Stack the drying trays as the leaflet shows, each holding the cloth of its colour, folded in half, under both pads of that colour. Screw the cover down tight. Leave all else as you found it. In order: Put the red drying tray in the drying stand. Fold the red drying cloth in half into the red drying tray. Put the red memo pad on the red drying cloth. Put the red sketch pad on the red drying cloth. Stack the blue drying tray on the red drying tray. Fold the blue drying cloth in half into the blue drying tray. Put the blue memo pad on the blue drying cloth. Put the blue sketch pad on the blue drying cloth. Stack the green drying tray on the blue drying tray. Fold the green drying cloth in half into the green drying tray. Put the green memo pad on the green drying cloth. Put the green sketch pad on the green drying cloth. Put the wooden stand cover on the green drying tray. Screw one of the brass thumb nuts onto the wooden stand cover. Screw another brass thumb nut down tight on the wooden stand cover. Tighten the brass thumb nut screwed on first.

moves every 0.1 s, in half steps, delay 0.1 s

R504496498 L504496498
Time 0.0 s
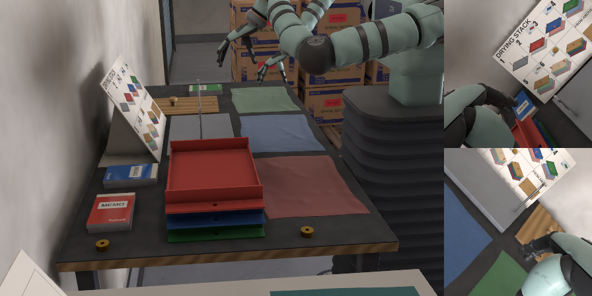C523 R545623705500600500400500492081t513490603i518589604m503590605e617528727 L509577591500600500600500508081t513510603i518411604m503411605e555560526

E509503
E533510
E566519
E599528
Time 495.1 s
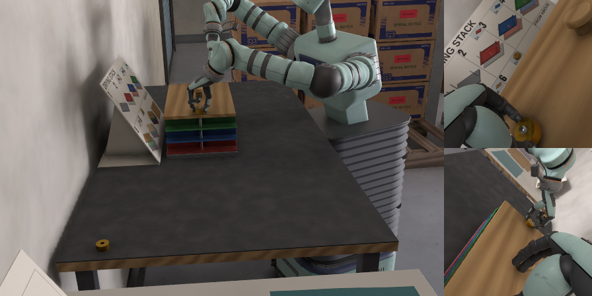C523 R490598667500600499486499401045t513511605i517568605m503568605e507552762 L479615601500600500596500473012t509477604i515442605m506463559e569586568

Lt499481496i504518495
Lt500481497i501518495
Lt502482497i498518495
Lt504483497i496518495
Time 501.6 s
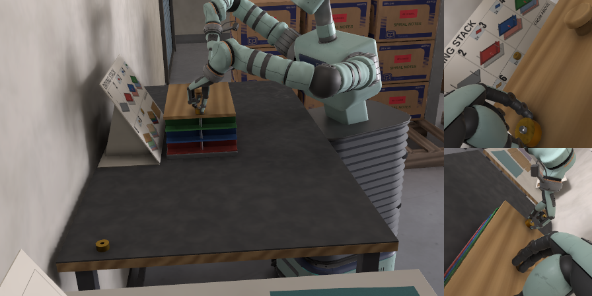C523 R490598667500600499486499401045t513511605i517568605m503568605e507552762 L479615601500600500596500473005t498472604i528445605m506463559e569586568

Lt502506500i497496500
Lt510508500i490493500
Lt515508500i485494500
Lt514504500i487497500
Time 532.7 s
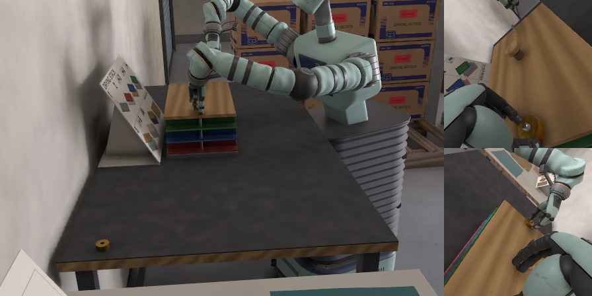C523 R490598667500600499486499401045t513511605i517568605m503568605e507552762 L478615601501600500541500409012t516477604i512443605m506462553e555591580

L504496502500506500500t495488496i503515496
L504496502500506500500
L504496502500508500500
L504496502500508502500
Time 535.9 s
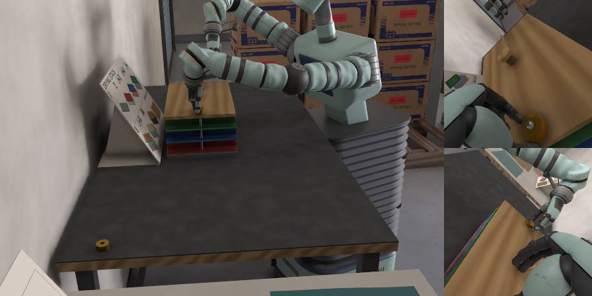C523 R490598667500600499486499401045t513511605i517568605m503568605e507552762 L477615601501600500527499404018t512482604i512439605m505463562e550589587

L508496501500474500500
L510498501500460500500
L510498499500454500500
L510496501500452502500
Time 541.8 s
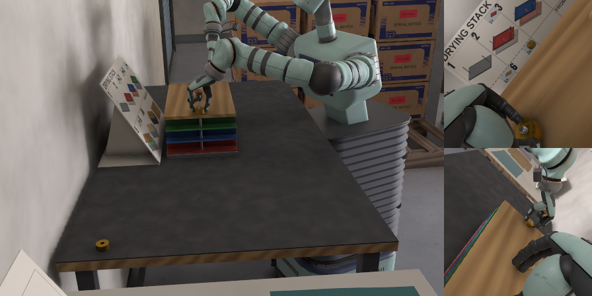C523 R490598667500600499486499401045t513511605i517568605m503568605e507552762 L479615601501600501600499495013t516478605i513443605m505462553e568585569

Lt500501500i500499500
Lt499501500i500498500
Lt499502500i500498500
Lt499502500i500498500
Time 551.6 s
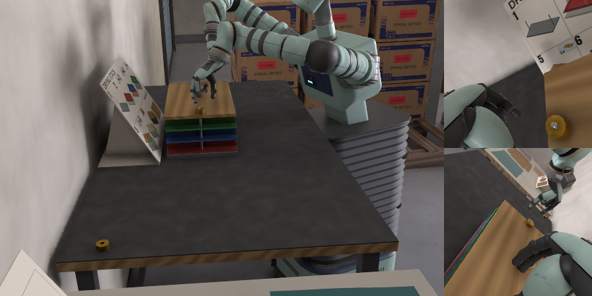C523 R490598667500600499486499401045t513511605i517568605m503568605e507552762 L486604595500600501576500565034t513493605i513429605m505464562e569570573

L544478453498484500500
L542480455500484500500
L537484460500486500500
L528486471500490500500
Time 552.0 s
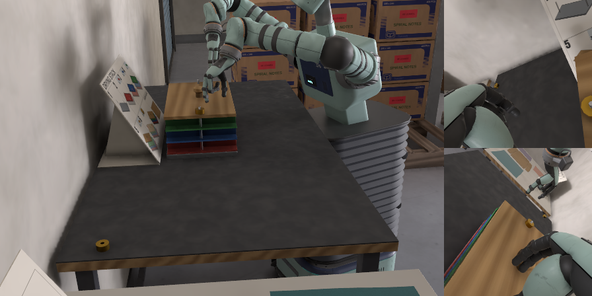C523 R490598667500600499486499401045t513511605i517568605m503568605e507552762 L494600585500600500568500573037t512495605i513426605m505464562e578567568

L518490482500494500500
L511494491498496500500
L504494497
hold
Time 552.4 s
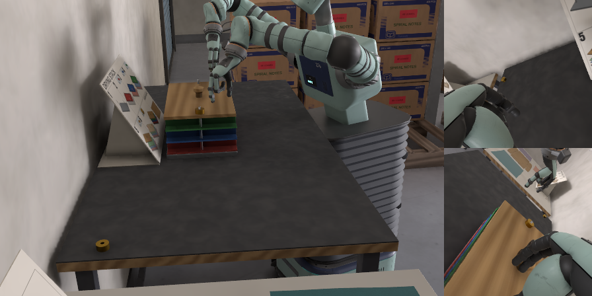C523 R490598667500600499486499401045t513511605i517568605m503568605e507552762 L497599582499600500566501576037t512495605i513426605m505464562e580567567

hold
hold
B500503497
B500511488
L504498498 B501521475
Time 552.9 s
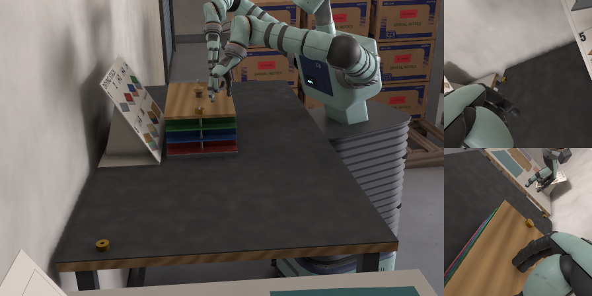C523 R490598668500600499485499401045t513511605i517568605m503568605e509552762 L496599582500600499566501575037t512495605i513426605m505464562e579567566

L507500495502500500500 B502532463
B503541453
B504549444
B504556436
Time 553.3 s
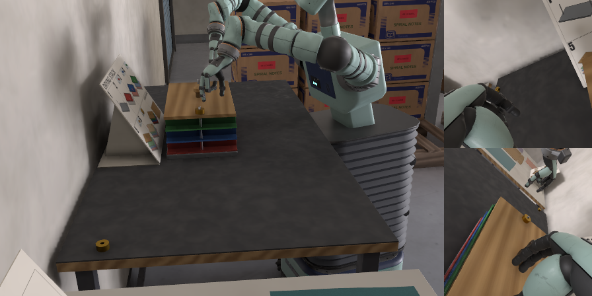C523 R493598668500600499473499404045t513511605i517568605m503568605e525552759 L488599583500600500575500566037t512495605i513426605m505464562e567567556

B505561430
B506564426
B506565425
B505564426
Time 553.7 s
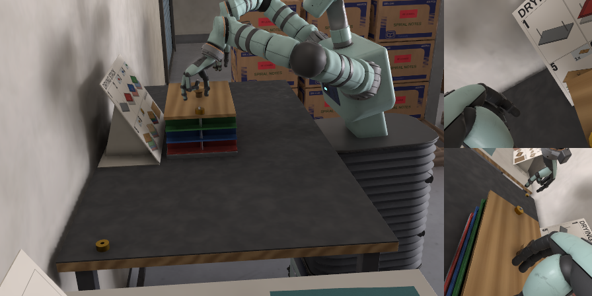C523 R498598669499600499453499412045t513511605i517568605m503568605e549552751 L474599587500600500588500548037t512495605i513426605m505464562e544567543

B505562428
B505558433
B505552440
B504545448
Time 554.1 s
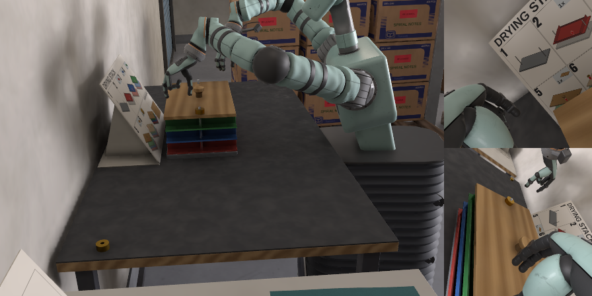C523 R502598668499600500435499424045t513511605i517568605m503568605e569552738 L462599593500600500596500529037t512495605i513426605m505464562e522567536

B502536458
B501526469
B501516482
B500507493
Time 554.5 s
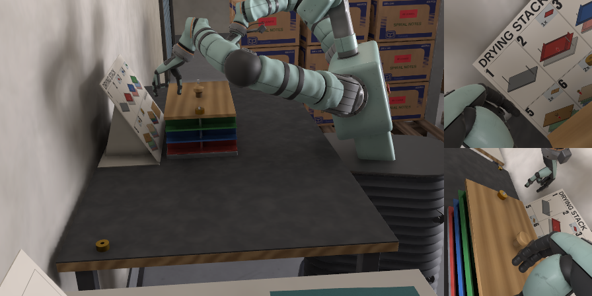C523 R504598667499600500426499432045t513511605i517568605m503568605e578552731 L455600597500600501599500517037t512495605i513426605m505464562e511567534

L502496503
hold
hold
hold
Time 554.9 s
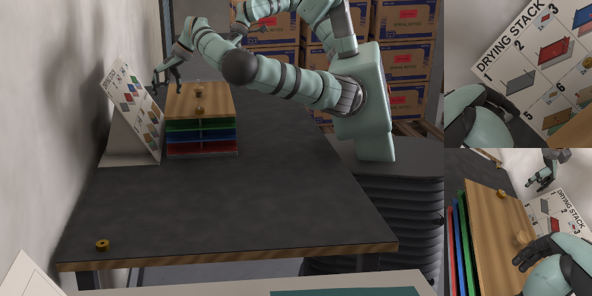C523 R505598668499600499426499433045t513511605i517568605m503568605e578552731 L455599598500600500599500517037t512495605i513426605m505464562e511567534

L501498494
R502498503 L501498487
R505496511 L500498478500498500500
R507496522500498500500 L498498461500496500500
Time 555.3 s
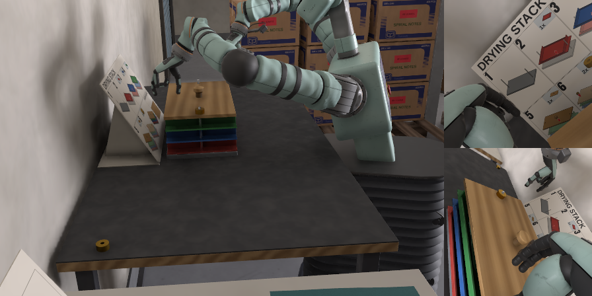C523 R505598668499600500426499433045t513511605i517568605m503568605e579552731 L455599596500600500599500517037t512495605i513426605m505464562e511567532

R508496531 L497498440500496500500
R509496537500498500500 L494500423500494500500
R510496541 L493500414500494500500
R509496544502498499500 L492500410500494500500
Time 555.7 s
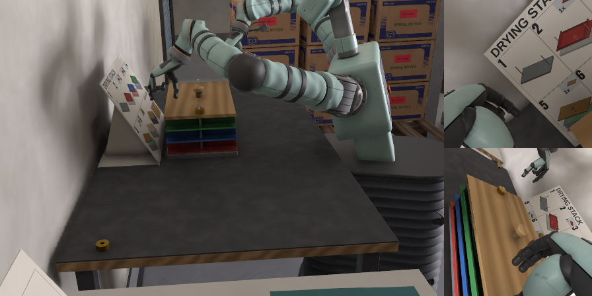C523 R506598676499600499427499432045t513511605i517568605m503568605e583555735 L454600582500600501598500521037t512495605i513426605m505464562e517569521

R509496544502496499500 L492500410500492500500
R510498546 L492502410497492499500
R510498546500498500500 L492502413497492499500
R510496546500498500500 L493500412500492500500
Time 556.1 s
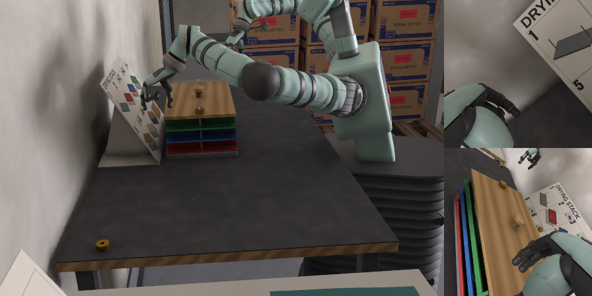C523 R508598686500600500429499430045t513511605i517568605m503568605e588559739 L451601562500600500597500526037t512495605i513426605m505464562e524571511

R510496546502498499500 L492500410500494500500
R509496544502496499500e513504506 L490502411498494501500
R510496546 L489508412498492501500
R513496546500498500500 L486514416500492500500
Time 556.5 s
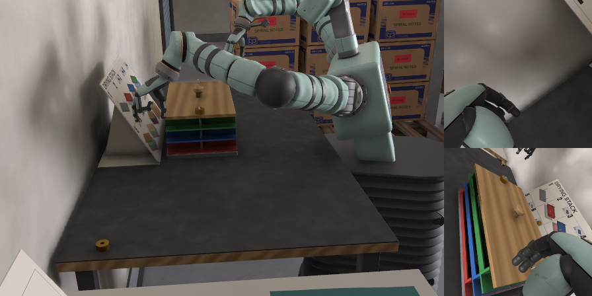C523 R509598696500600500430500428045t513511605i517568605m503568605e592561741 L449602542500600500595500531037t512495605i513426605m505464562e532573504

R512498549500498500500 L483518418500490500500
R512498549 L480524420500490500500
R514498548502498499500 L478530421498492501500
R515496550 L478532421498490501500
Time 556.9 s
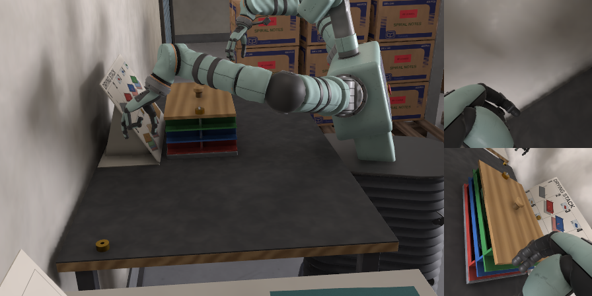C523 R512598707500600500431500427045t513511605i517568605m503568605e597564743 L445608524501600501593499537037t512495605i513426605m505464562e535575502

R515496550501498502500 L478532421500490500500
R515498550501496502500 L476532422498490501500
R515498550 L476532422498490501500
R515496550 L477532424499490503500
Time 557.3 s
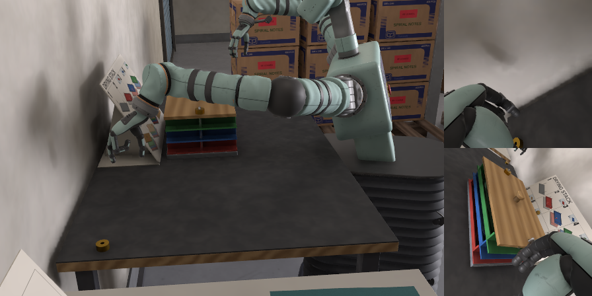C523 R515598718499600500433500426045t513511605i517568605m503568605e601566744 L439615506501600500590499544037t512495605i513426605m505464562e533577502

R515496550500498500500 L477532424499492503500
R515498550 L477532424500492500500e470516519
R515498545500498500500 L479534430500490500500
R511498536 L479534442498492501500
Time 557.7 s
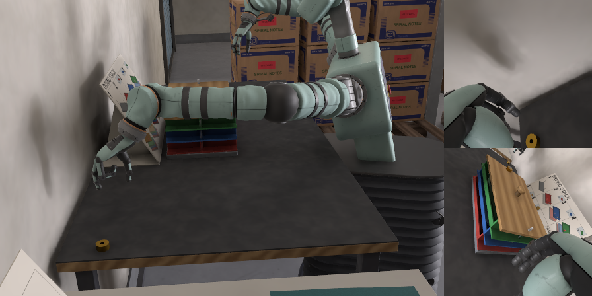C523 R518598729499600500434500425045t513511605i517568605m503568605e603567745 L434623489501600501587499550037t512495605i513426605m505464562e528581505

R507498526e492510503 L483536451498494501500
R505498516e491512504 L487538465499494503500
R504498507e492508503 L492538477498494501500
R504496502 L495532482
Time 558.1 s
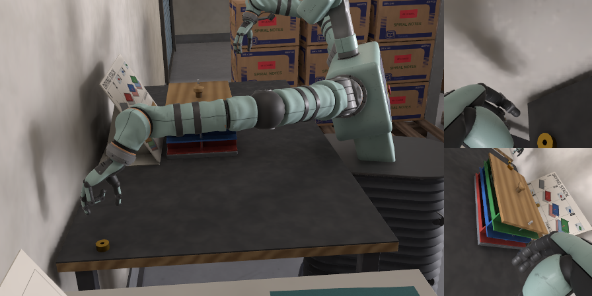C523 R519598734499600500434500425045t513511605i517568605m503568605e603569746 L430632479500600501584499554037t512495605i513426605m505464562e522587509

L497528488
L497520492500498500500
L500510496
L502504499
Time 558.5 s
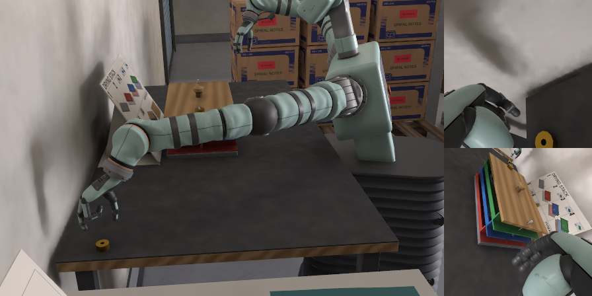C523 R519598734499600500434500425045t513511605i517568605m503568605e603569746 L429639476501600500583499556037t512495605i513426605m505464562e519591511

hold
hold
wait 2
L502496503
L503496505
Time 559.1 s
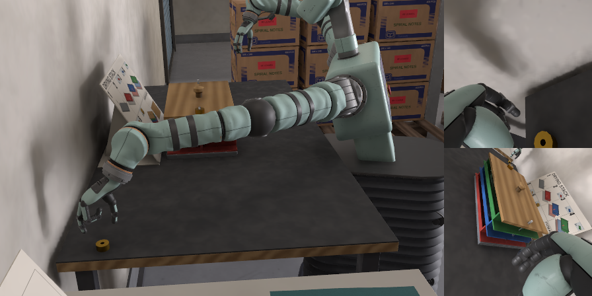C523 R519598734499600500434500425045t513511605i517568605m503568605e603569746 L429639476501600500583499556037t512495605i513426605m505464562e519591511

hold
hold
hold
L503498501501498502500t500499500i500502500
L504502500499494503500t500493500i500507500m500500499
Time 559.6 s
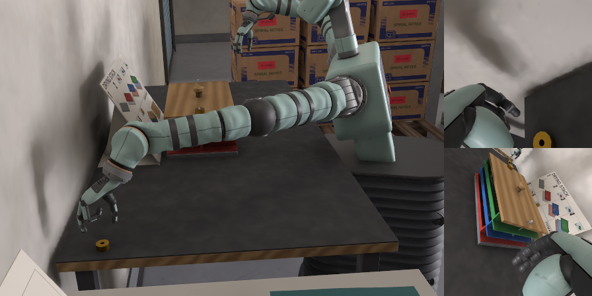C523 R519598734499600500434500425045t513511605i517568605m503568605e603569746 L429639476500600501583500556037t513495605i513427605m505464562e519591511

L504504500498490501500t501500500i500499500m500500501
L503504498500488500500t500494500i500505500m499500500
L503506498500488500500t500500499i500500499m500500501
L506508498500488500500t500501500i500499500
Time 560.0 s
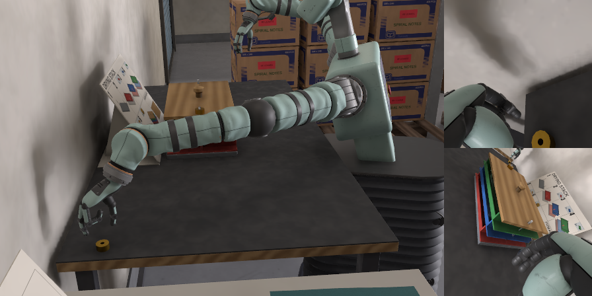C523 R519598734499600500434500425045t513511605i517568605m503568605e603569746 L429641476500600500578500563030t513490605i513431605m505464562e519592512

L506508498500488500500t500499500i500502500
L504508500500490500500t500499500i500501500
L504508500498490501500
L505506497498490501500
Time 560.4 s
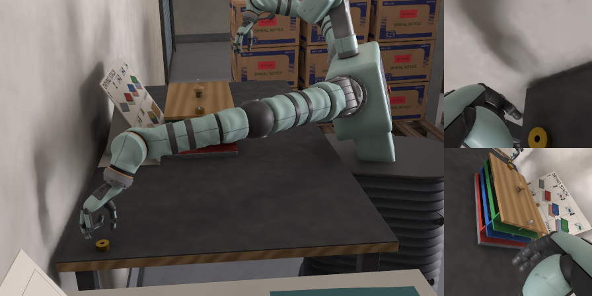C523 R519598734499600500434500425045t513511605i517568605m503568605e603569746 L429644475500600500572500569030t513490604i513432605m505464563e518593512

L503506498500492500500t500498500i500502500
L504508500500494500500t500494500i500506500m500500499
L504508502500496500500t500498500i500502500m499500500
L504506502500496500500t500501500i500499500
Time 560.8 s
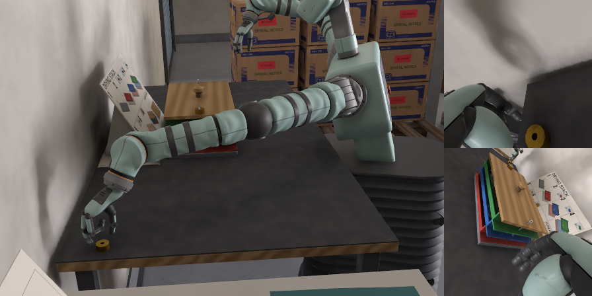C523 R519598734499600500434500425045t513511605i517568605m503568605e603569746 L429646475500600500568500573024t513486604i513435605m505464562e517594513

L504508500t500502500i500498500
L504508500t500501500
L503508501m501500500
L504508502
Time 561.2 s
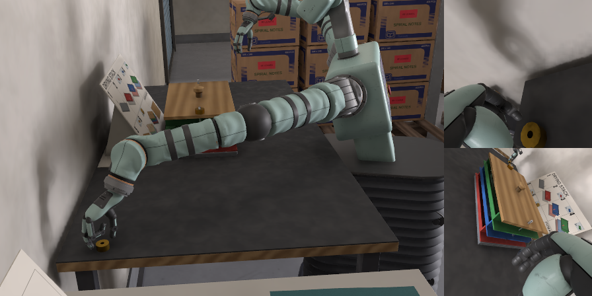C523 R519598734499600500434500425045t513511605i517568605m503568605e603569746 L429649475500600500567500574027t513488604i513433605m505464562e517596514

L504506502
L503504501
L504502502
hold
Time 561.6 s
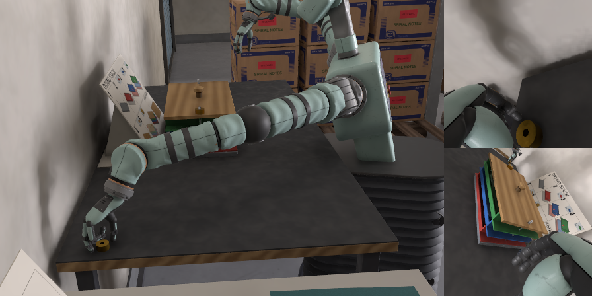C523 R519598734499600500434500425045t513511605i517568605m503568605e603569746 L429651475500600500568500574027t513488604i513433605m505464562e516596514

hold
L504496500t500499500
Lt500494500i500506500
Lt500488500i500512500
Lt500488500i500512500
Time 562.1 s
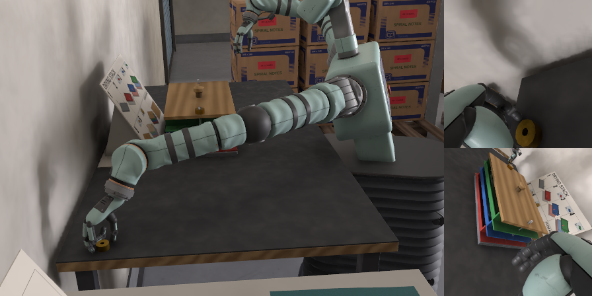C523 R519598734499600500434500425045t513511605i517568605m503568605e603569746 L429651475500600500568500574022t513485605i513437605m505464562e517596514

Lt500498500i500502500
Lt500494498i501506498m500500498
Lt501487496i502513496m500500497
Lt501484495i502515495
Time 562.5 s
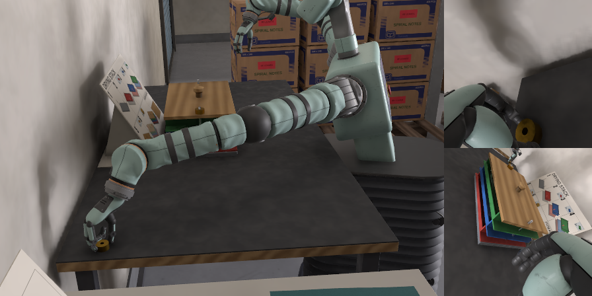C523 R519598734499600500434500425045t513511605i517568605m503568605e603569746 L429651475500600500568500574015t513480604i513442605m506464561e517596514

Lt501485496i502514496m500500497
Lt501492498i501509498
Lt501494499i501507499m500500497
hold
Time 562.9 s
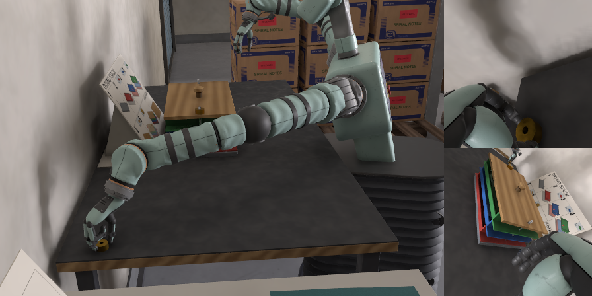C523 R519598734499600500434500425045t513511605i517568605m503568605e603569746 L429651475500600500568500574014t513479604i513442605m506464557e517596514

Lm500500497
hold
hold
L504492502m500499498
L504486502
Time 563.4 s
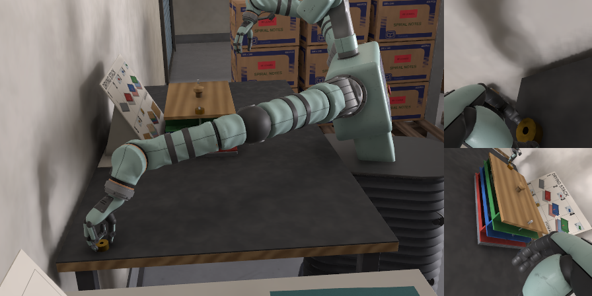C523 R519598734499600500434500425045t513511605i517568605m503568605e603569746 L429651475500600500568500574014t513480604i513443605m506463555e517596514

L503478501
L503474501
L504478502
L506482501
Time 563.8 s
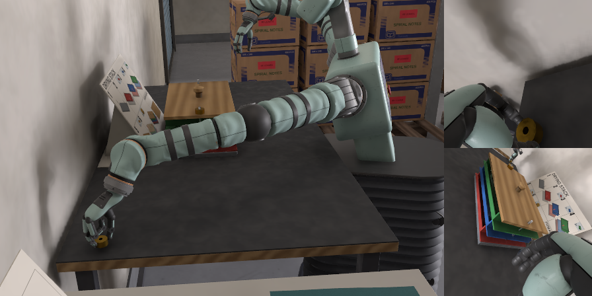C523 R519598734499600500434500425045t513511605i517568605m503568605e603569746 L429647475500600500568500574015t513480604i513443605m506463553e517595513

Lt501491498i501509498
Lt501489497i501510497
Lt501487497i501512497
Lt501485496i502514496
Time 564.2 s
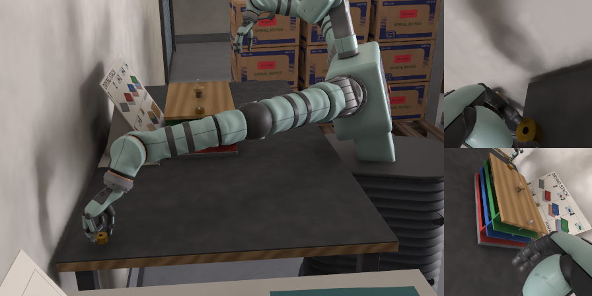C523 R519598734499600500434500425045t513511605i517568605m503568605e603569746 L429646475500600500567500574014t513479604i513443605m506463553e517594513

L504494502t501483495i502516495
L505488504
L507480507i502517495
L509466511500504500500i503517495
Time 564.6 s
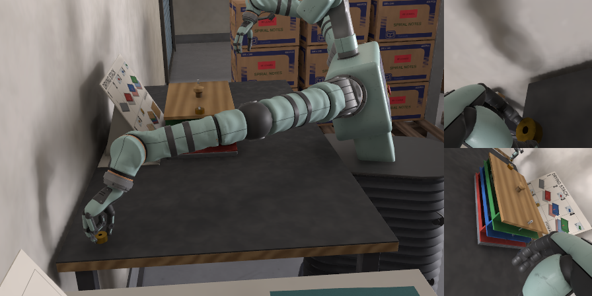C523 R519598734499600500434500425045t513511605i517568605m503568605e603569746 L430645475500600500567500574013t513478604i512443605m506463553e518593512

L511452514501506502500
L515442519500506500500e516464488
L516436521500508500500
L518436524500508500500
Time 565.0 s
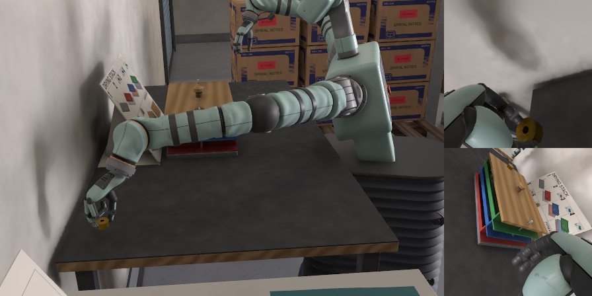C523 R519598734499600500434500425045t513511605i517568605m503568605e603569746 L432634478500600500571501571013t513478604i513443605m506463553e523585508

L519440530502510499500
L521444544502512499500
L524448556500514500500
L529454567500516500500
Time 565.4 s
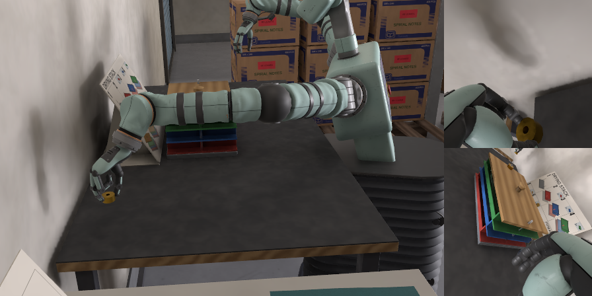C523 R519598734500600500434500425045t513511605i517568605m503568605e603569746 L435622487500600500576500565013t513478604i513443605m506463553e530579504

L532460579502518499500
L532462584502518499500
L532464584502518499500
L532464584502518499500
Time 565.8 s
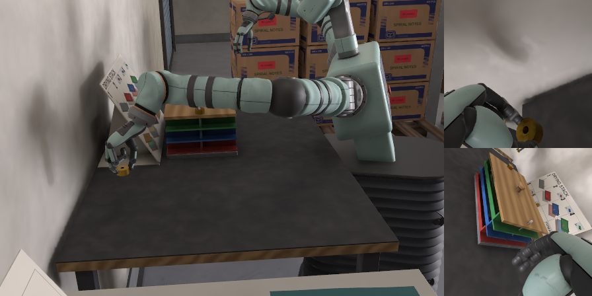C523 R519598734499600500434500425045t513511605i517568605m503568605e603569746 L442614503499600500584501554013t513478604i513443605m506463553e536575501

L532464584502518499500
L531462582502520499500
L532462584502520499500
L531464585502518499500
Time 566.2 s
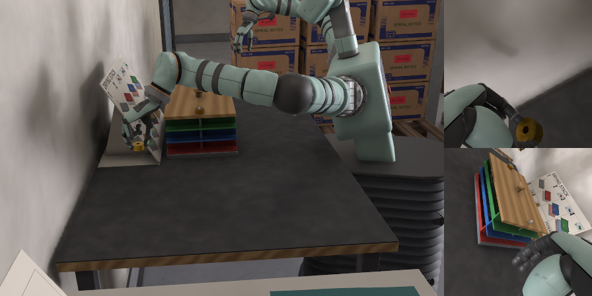C523 R519598734499600500434500425045t513511605i517568605m503568605e603569746 L448606522499600500591501541013t513478604i513443605m506463553e538574500

L531466585502518499500
L530470588502520499500e485488514
L528476589502520499500
L527482590500520500500
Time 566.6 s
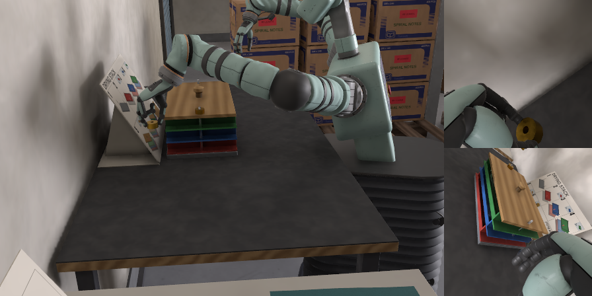C523 R519598734500600500434500425045t513511605i517568605m503568605e603569746 L455600541499600500596501528013t513478604i513443605m506463553e536571502

L526488588500520500500
L524492589502518499500
L524494589502518499500
L525492591502520499500
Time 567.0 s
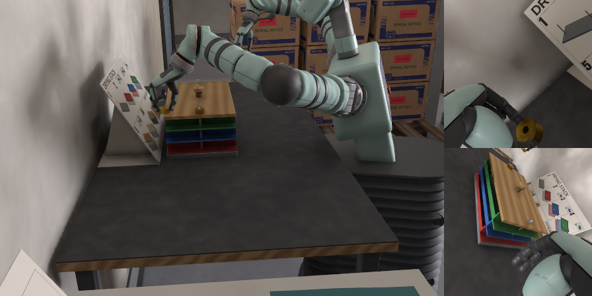C523 R519598734499600500434500425045t513511605i517568605m503568605e603569746 L460598561499600500599501514013t513478604i513443605m506463553e529570508

L525492591502520499500
L524494589500520500500
L524494589500520500500
L525492591502518499500
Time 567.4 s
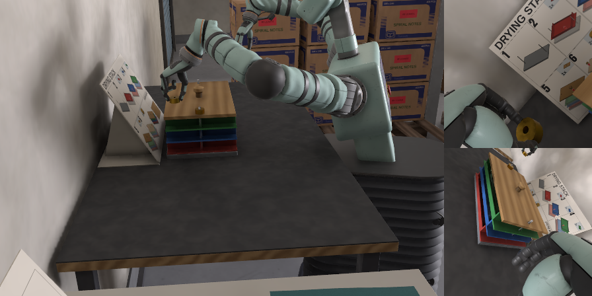C523 R519598734499600500434500425045t513511605i517568605m503568605e603569746 L464598581500600499600500499013t513478604i513443605m506463553e521568516

L525492591502518499500
L524494589501520502500e468488554
L523494588501520502500
R503496498 L523494588500520500500
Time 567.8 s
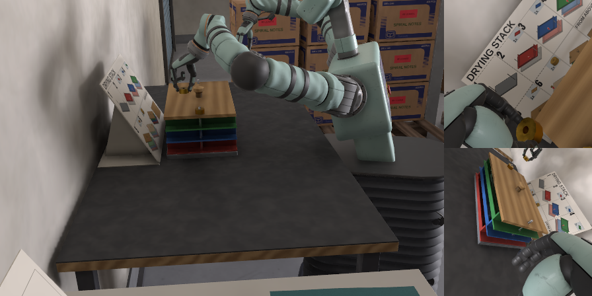C523 R519598734499600500434500425045t513511605i517568605m503568605e603569746 L469597602499600500599501484013t513478604i513443605m506463553e514566528

L520494590502520499500
L515496590502518499500
L512498590501518502500
L508500590501518502500
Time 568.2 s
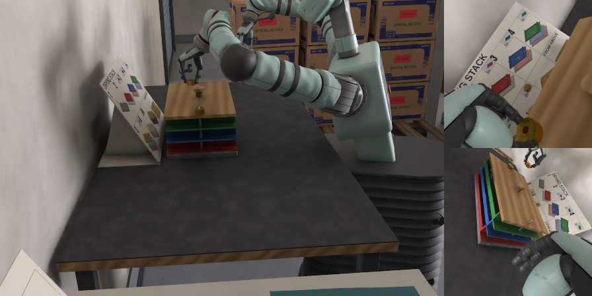C523 R519598734499600500434500425045t513511605i517568605m503568605e603569746 L473596622500600499595500470013t513478604i513443605m506463553e508565544

L506500591503518501500
L503500590503518501500
L503500590501518502500
L502500589501518502500
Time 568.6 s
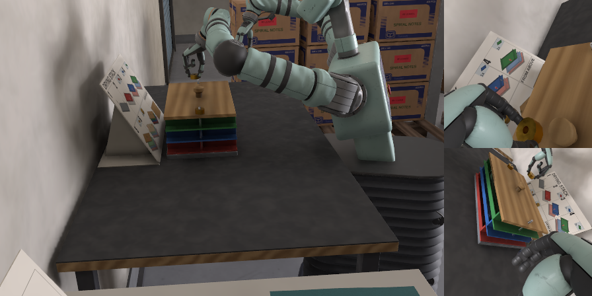C523 R519598734499600500434500425045t513511605i517568605m503568605e603569746 L473597643500600499590500457013t513478604i513443605m506463553e504567562

L502500589503518501500
L502502589503518501500
L501502587501518502500
L501504580501516502500
